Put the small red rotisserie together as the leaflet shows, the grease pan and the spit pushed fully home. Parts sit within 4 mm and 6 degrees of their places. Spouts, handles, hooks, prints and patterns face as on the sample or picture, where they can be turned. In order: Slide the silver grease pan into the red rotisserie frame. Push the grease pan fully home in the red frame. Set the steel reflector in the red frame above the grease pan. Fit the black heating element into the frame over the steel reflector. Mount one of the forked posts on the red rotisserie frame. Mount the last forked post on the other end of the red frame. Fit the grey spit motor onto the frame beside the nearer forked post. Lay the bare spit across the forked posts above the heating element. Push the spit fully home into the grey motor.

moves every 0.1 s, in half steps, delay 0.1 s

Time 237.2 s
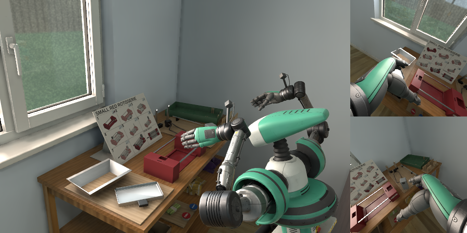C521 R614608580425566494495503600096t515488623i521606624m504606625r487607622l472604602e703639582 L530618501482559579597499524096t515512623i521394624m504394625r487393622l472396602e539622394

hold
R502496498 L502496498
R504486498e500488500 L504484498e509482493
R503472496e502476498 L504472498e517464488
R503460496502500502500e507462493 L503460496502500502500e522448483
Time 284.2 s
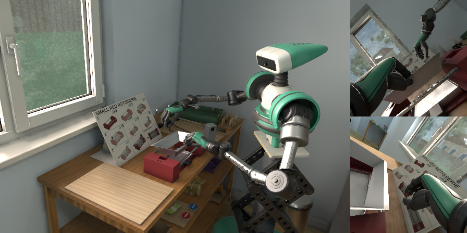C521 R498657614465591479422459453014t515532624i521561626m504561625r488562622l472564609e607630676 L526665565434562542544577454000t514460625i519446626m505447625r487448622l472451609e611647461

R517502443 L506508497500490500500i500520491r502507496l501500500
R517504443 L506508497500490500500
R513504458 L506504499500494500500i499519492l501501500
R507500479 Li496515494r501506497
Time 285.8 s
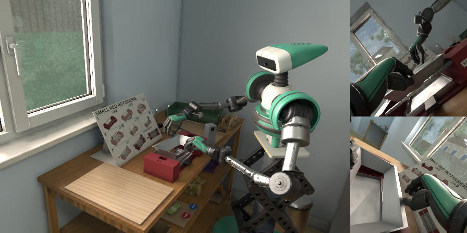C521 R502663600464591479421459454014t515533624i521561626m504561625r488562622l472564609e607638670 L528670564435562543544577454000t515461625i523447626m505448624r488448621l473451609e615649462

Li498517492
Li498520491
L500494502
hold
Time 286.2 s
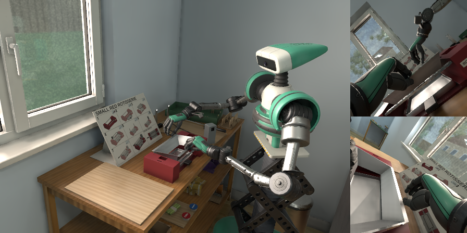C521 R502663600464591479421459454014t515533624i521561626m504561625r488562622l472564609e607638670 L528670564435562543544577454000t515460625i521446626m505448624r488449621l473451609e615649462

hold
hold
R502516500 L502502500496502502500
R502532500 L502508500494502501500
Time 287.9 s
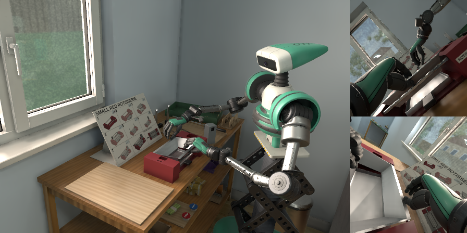C521 R502669600463591479422458454010t515536624i521561626m504561625r488562622l472564609e608640669 L528672564435564541544576451014t515464626i518435627m505436623r489436622l470436611e613649462

Li501491501m500491501r499491501l500490500
Rt500484503 Li501491500m500491501r499491500l500490500
R502512502502502498500t500483503 Li500494500m500492501r500491500l501491499
Lr500494500l502491499
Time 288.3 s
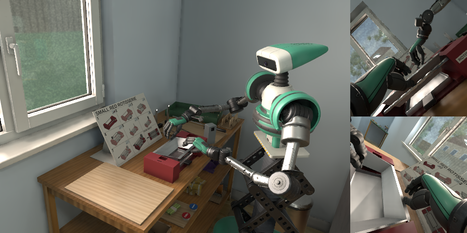C521 R502669600463591479422458454011t515536624i521561626m504561625r488562622l472564609e608640669 L528672564435564541544576451024t515464626i520425628m505426625r488425623l470425611e613649462

Rt500483502 Ll502493499
R502512502t500482502 Ll501496499
Rt500482502 L500500500
Rt500482503 L509498495
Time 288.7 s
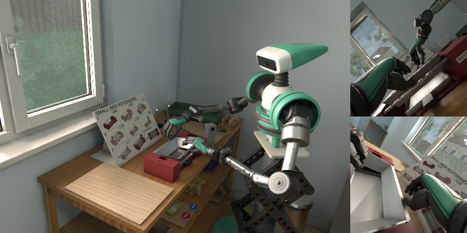C521 R502669600463591480421458455013t515533624i521561626m504561625r488562622l472564609e608640669 L528672564435564541544576451026t515464626i519423628m505422625r488421623l472417609e614649461

L519498490
L519500490
L515502492
Rt499483502 L515502492
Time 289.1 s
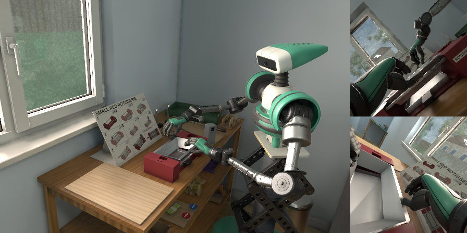C521 R502668600463591479421458455014t515532624i521561626m504561625r488562622l472564609e608640669 L531672562435564541544576451025t515462626i519423628m505422625r488421623l472417609e616648460

L521500487
L532488480
L541480477i501498499m499499500
L530484484i501495499m499498500r499499499
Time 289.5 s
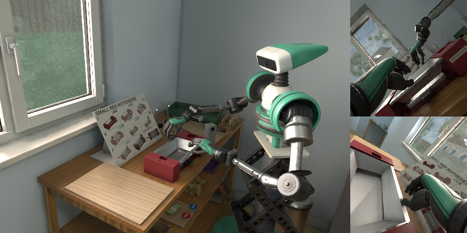C521 R502668600463591479421458455015t515531624i521561626m504561625r488562622l472564609e608640669 L538670558435564541543576451024t515461625i520423627m505422625r488421623l472417609e621644455

Rt499485502
Li501498499r499499499
Lr500499500
Li500501499
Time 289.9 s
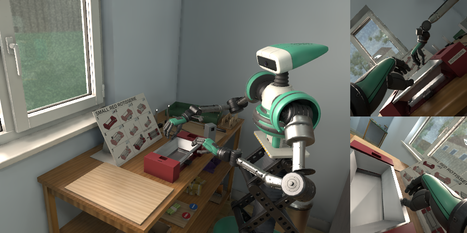C521 R502668600463591480421458455015t515531624i521561626m504561625r488562622l472564609e608640669 L540670558435564541544576451026t515461625i521419626m504420625r487420622l472417609e622644453

Rt498486503
hold
Rt498487502 L498502500
L496502500
Rt499487501
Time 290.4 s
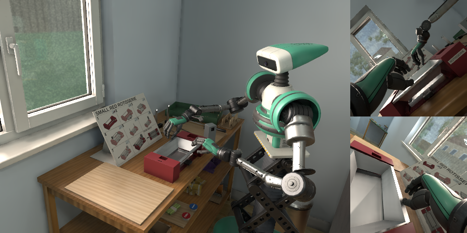C521 R502668600463591480421458455015t515531625i521561626m504561625r488562622l472564609e608640669 L540670558435564541543576451026t515461625i521420626m504420625r488419622l472417609e622644454

Rt499488501
hold
R500498502 L500484500
R500464502 L500458500
R498432500t498491501 L500438500
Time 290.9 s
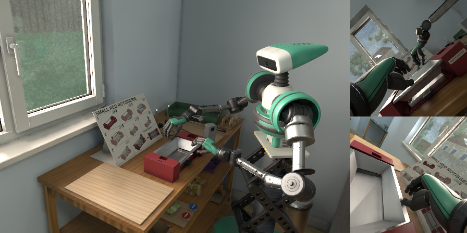C521 R502668600464591480421459455017t515529625i521561626m504561625r488562622l472564609e608640669 L540669558435564541544576451026t515461625i521420626m504420625r488419622l472417609e622643453

R498416500t500505500 L502430500
R502434500t501510499 L504444500e484476486
R502466500t501510499 L502474500
Rt501506499 L500494500
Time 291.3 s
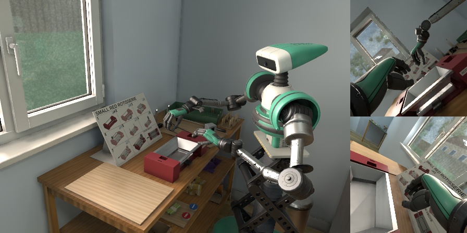C521 R502653600464591480421459454018t515528625i521561626m504561625r488562622l472564609e605635671 L540655558435564541544576451026t515461625i521420626m504420625r488419622l472417609e617637449

hold
hold
hold
hold
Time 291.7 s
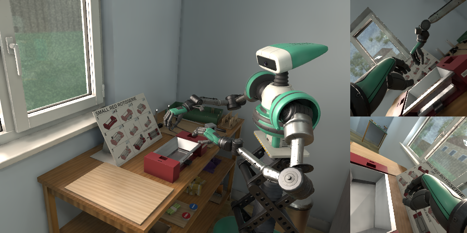C521 R502653600464591480421459454014t515532625i521561626m504561625r488562622l472564609e605635671 L539655558435564541544576451026t515461625i521420626m504420625r488419622l472417609e617637449

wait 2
Rt500499500i501502501m500501501
Rt499490502i501513503m500508502r500495497l501499499
Rt499474502i502526502m500522503r502482484l504488494 L502498500
Rt500466500i502534499m501530502r502477464l506478479
Rt501467496i502527496m502530499r502484456l506477462
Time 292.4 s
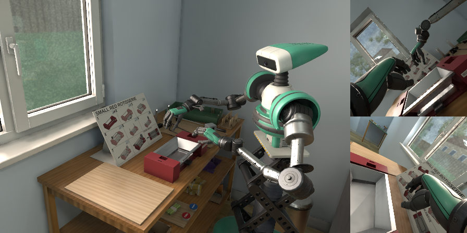C521 R502653600464591480421459454063t514508627i523588628m504582628r489543602l477550600e605635671 L540655558435564541544576451026t515461625i521420626m504420625r488419622l472417609e617637449

Rt501480496i501518496m502524497r500497466l501489461
Rr500503483l500498476
Rr500502494l500501493
Rr500501497l501500498
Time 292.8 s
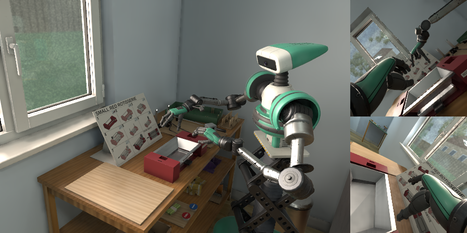C521 R502653600464591480421459454096t515488623i524606624m506606625r490540568l478538563e605635671 L540655558435564541544576451026t515461625i521420626m504420625r488419622l472417609e617637449

R498486518500508498500t500509501i500493501m500494500l501501497 L494494483
R496466551501522496500t500515501i500488501m500489500r500500499 L480484452
R496452579503534494500t500514501i500488501m500488500 L471480427
R497454589503538494500t500512500i500489500m500488500 L470482419
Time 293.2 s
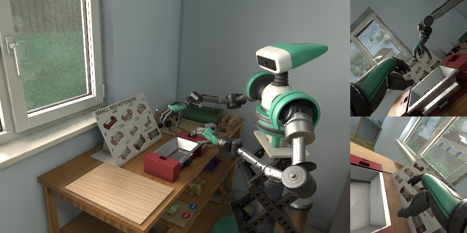C521 R502647610464592486414461466078t515502624i524594626m506596625r490540566l479539560e607633674 L536652549435564541544576451026t515461625i521420626m504420625r488419622l472417609e619630444

R495458593503538492500t500513500i500489500m500488500 L468488417
R494464596503538492500t500513500i500490500m500488500 L466490418498500498500
R494464597503538492500t500505500i500490500m500488500 L466492418495500495500
R494468597503538492500t500503500i500496500m500495500 L466492418495498489500
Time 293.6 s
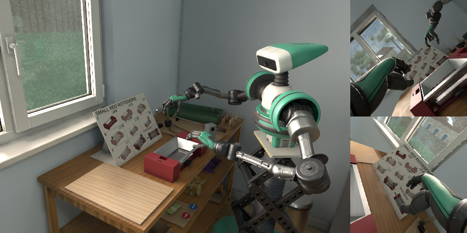C521 R501639630467594497406467490050t515515625i524581626m506580625r490540566l479539560e609627678 L529649531436565541545574450026t515461625i521420626m504420625r488419622l472417609e625619438

R494470597501538492500t500498500m500499500 L466492418494498483500
R494474597501536492500t500505499i500497499m500498499r500500499l500500499e500472514 L466492420491498477500
R494480585501532492500t500501500i500497500m500498500r501500500l500499500 L471494431491498479500
R496486563499524494500t500504500m500497500r500500499l500500499 L478494450492498485500
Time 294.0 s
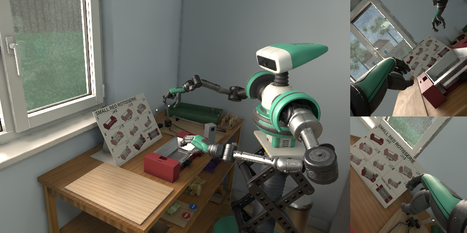C521 R500634649472596504405472513045t515517624i524577625m506578625r490540566l479539559e609623680 L523647516445575537554566448026t515461625i521420626m504420625r488419622l472417609e625608435

R497492543500516496500t500509499i500495500m500495499r500500498l500501498 L486498467495500489500
R498492536500514498500t499500500i500500499m501500500r500500501l500501500 L486496469495500491500e492470497
R498494536502514498500t500497500i500501500m500502500r500500501l500500501 L488498469495500489500e492476499
R498494547500518496500 L483494460494498487500
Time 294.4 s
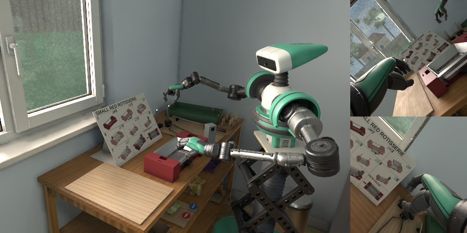C521 R500632659476597507407475526041t515519624i524575625m506576625r490540566l478540559e609621681 L520647508452581534560558445026t515461625i521420626m504420625r488419622l472417609e624600433

R495494571499526494500t500498500 L475494443492498481500
R493498592499532494500 L467494426489498479500
R494508599497536492500 L462492418492498481500
R494520596497538492500 L464494418494500485500
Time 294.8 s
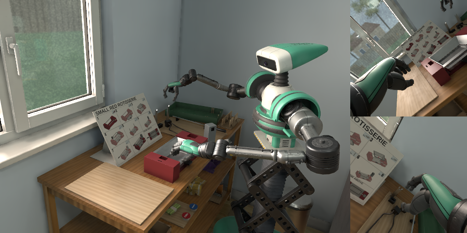C521 R499632675481598509412479543044t515518624i524576626m506577625r490540566l478539559e607619681 L515646495462588529568548444026t515461625i521420626m504420625r488419622l472417609e623598433

R494540585497538492500 L466496420497500490500
R496554569497536494500 L469498425
R497564545498528496500 L474502439
R499558522500520498500 L480502454
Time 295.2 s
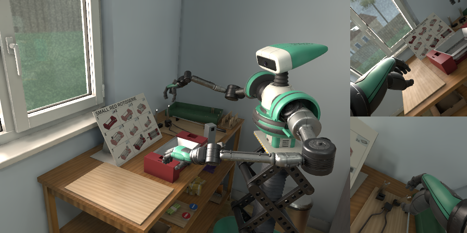C521 R498642692489599510427485567044t515518624i524576626m506577625r490540566l478539559e604622679 L508645477467590527570543443026t515461625i521420626m504420625r488419622l472417609e620601434

R501534508500510498500 L491502477
hold
L502500500
hold
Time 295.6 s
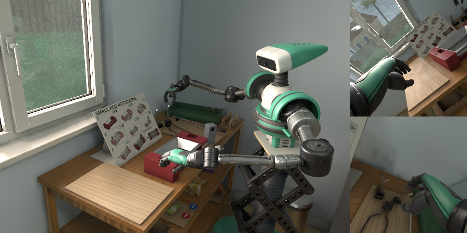C521 R498647693490599510430486570044t515518624i524576626m506577625r490540566l478539559e603623678 L506646474467590527570543443026t515461625i521420626m504420625r488419622l472417609e619602434

R498506498
R498526496
R498546496
R500558498
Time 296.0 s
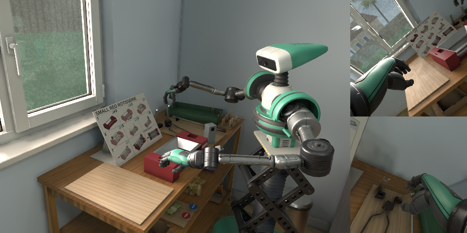C521 R498652693491599510430486570044t515518624i524576626m506577625r490540566l478539559e604625677 L507646474467590527570543443026t515461625i521420626m504420625r488419622l472417609e619602434

R500562498e510512497 L500498500
R500566498
R500566500
R500566500
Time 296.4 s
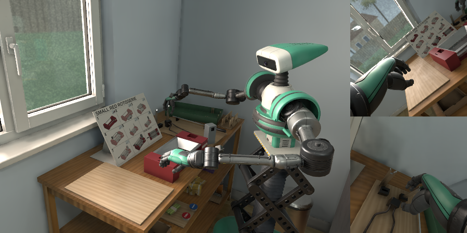C521 R498664692490599510430486570044t515518624i524576626m506577625r490540566l478539559e605627676 L506645474467590527570543443026t515461625i521420626m504420625r488419622l472417609e619602434

R500564502
R502562500
R502554500
R502546500
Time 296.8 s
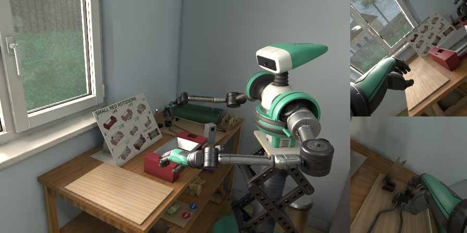C521 R498677693490599510430486570044t515518624i524576626m506577625r490540566l478539559e605632674 L506646474467590527570543443026t515461625i521420626m504420625r488419622l472417609e619602434

R500536500
R500520500
hold
hold
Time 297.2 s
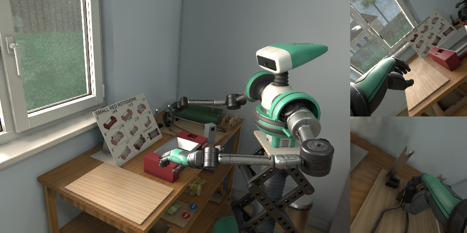C521 R498684693490599510430486570044t515518624i524576626m506577625r490540566l478539559e605634672 L506646474467590527570543443026t515461625i521420626m504420625r488419622l472417609e619602434

Rt500501500i500498500
Rt500507500i500493500m500494500
Rt500512500i500488500m500489500
Rt500511500i500488500m500489500
Rt500506500i500494500
Rt500498500i500499499m500495500
